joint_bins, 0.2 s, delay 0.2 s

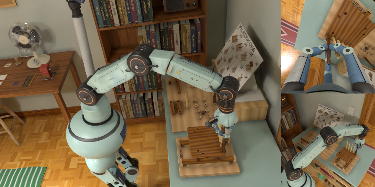R joints 23 45 61 2 70 -114, 587 -245 248, -1 1 -100, 0 100 1, 6, tips 0 -10 146, 10 6 146, -10 6 146. Torso joints 320. Base. Camera 379 -1042 1165, -11 77 -63, 99 2 -15

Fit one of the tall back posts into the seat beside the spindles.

128 128 128 128 128 128 14 128 117 133 142 136 136 115 136 135 128 128 128 128
